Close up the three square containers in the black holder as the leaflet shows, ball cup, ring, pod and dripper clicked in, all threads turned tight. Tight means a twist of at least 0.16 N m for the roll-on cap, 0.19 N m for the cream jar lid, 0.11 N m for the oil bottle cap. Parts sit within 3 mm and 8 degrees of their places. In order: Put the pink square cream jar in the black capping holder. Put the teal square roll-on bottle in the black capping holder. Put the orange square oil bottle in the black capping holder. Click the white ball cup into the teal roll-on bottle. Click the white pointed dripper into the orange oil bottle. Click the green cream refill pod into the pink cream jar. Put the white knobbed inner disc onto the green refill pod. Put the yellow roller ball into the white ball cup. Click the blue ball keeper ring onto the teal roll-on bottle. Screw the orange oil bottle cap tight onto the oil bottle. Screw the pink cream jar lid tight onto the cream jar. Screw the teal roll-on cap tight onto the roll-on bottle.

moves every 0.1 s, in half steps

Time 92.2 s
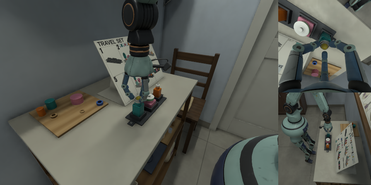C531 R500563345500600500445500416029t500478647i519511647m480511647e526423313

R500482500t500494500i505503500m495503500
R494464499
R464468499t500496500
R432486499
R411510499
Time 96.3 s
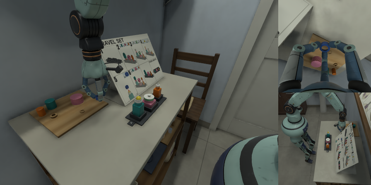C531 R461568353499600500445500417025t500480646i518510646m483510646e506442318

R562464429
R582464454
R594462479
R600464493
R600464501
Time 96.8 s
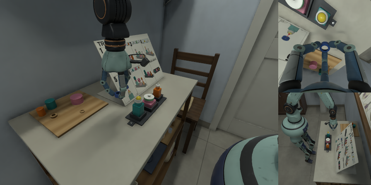C531 R485558345499600500445500416026t500480646i519510646m483510646e520425310

R602464502499500497500
R584482501
R552510501
R521524503
hold
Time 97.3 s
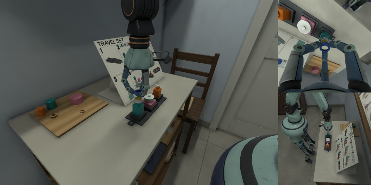C531 R500557345500600500445500416026t500480646i519510646m483510646e529420310

Ri492496497m507495497
R503500499
hold
R500506500
R497518501503500499500
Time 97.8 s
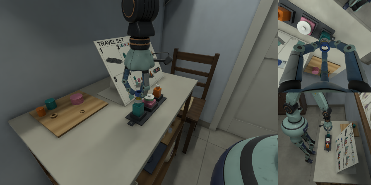C531 R500559345500600500445500416026t500480646i518511646m482510646e528421310

R497526501
R499528502
R500522500
hold
R500502500
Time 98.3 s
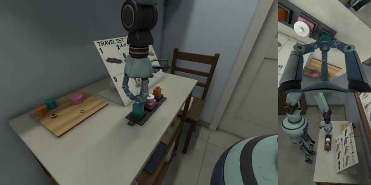C531 R500564345500600501445501416025t500480646i518511646m482510646e526424313

hold
hold
R500506500t500513494i485491492m516491492
R500508500t500522489i474485484m526485483
R500510500t500526485i469481478m531482477
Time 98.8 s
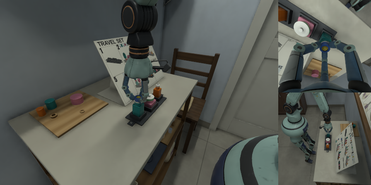C531 R500564345500600501445501416023t500481646i518511646m483509646e525424313

R500514500t500526485i469481478
hold
R501508498
R501498498
R501490498
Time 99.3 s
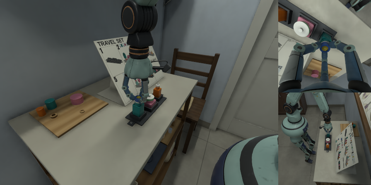C531 R500564345501600501445501416023t500481645i517511646m484509645e525424313

R500490500
hold
hold
hold
R500504500
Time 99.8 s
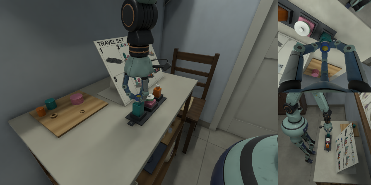C531 R500563345500600501445501416023t500481645i517511646m484509645e526423313

R500510500i470479477
hold
hold
hold
Rt500520490i476484485m524487486
